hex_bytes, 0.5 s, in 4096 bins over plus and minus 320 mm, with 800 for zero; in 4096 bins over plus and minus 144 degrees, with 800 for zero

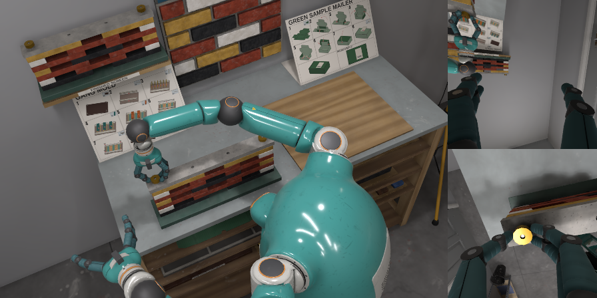R -357 1203 922, 0 100 0, 97 0 25, 28, tips 0 -23 145, 12 22 146, -12 21 146. L -396 960 551, -62 24 74, -77 0 -64, 126, tips 0 75 145, 12 -74 147, -12 -74 147. Base. Camera 1421, -8 76 65, 99 10 0

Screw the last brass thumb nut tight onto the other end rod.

7FE7FF8008008018CECA28007EC8018007EC804800802800800800800800800800000800800800800800800800800800800800800
